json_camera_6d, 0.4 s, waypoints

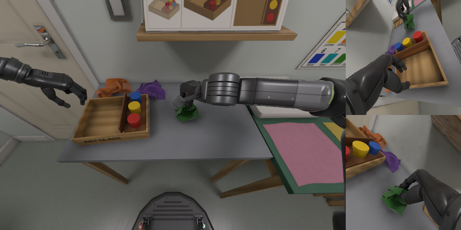R 49 -50 496, -7 47 88, -38 -83 41, 2, tips 15 35 124, 24 51 126, 7 55 124, -10 43 56, -22 42 51. L -373 -46 454, 0 62 79, -91 33 -26, 35, tips 15 -22 124, 24 -71 125, 6 -72 125, -10 -40 66, -22 -39 59. Base. Head 0 42. Camera 471, 0 -62 -79
{"right": {"position": [0.049, -0.050, 0.496], "rotation": [-0.924, 0.300, -0.238, -0.376, -0.831, 0.410], "gripper": 0.002, "thumb": [0.015, 0.035, 0.124], "index": [0.024, 0.051, 0.126], "middle": [0.007, 0.055, 0.124], "ring": [-0.010, 0.043, 0.056], "little": [-0.022, 0.042, 0.051]}, "left": {"position": [-0.373, -0.046, 0.454], "rotation": [0.421, 0.715, -0.559, -0.907, 0.332, -0.258], "gripper": 0.035, "thumb": [0.015, -0.022, 0.124], "index": [0.024, -0.071, 0.125], "middle": [0.006, -0.072, 0.125], "ring": [-0.010, -0.040, 0.066], "little": [-0.022, -0.039, 0.059]}, "base": [0.000, 0.000, 0.000], "head": [-0.001, 0.732]}

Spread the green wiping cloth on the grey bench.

{"right": {"position": [0.061, -0.057, 0.451], "rotation": [-0.890, 0.352, -0.288, -0.431, -0.856, 0.285], "gripper": 0.000, "thumb": [0.016, 0.047, 0.121], "index": [0.022, 0.045, 0.124], "middle": [0.006, 0.053, 0.123], "ring": [-0.010, 0.043, 0.056], "little": [-0.021, 0.042, 0.050]}, "left": {"position": [-0.373, -0.046, 0.455], "rotation": [0.420, 0.715, -0.559, -0.907, 0.331, -0.259], "gripper": 0.035, "thumb": [0.015, -0.021, 0.124], "index": [0.024, -0.072, 0.125], "middle": [0.006, -0.072, 0.125], "ring": [-0.010, -0.040, 0.066], "little": [-0.021, -0.040, 0.059]}, "base": [0.000, 0.000, 0.000], "head": [0.000, 0.732]}
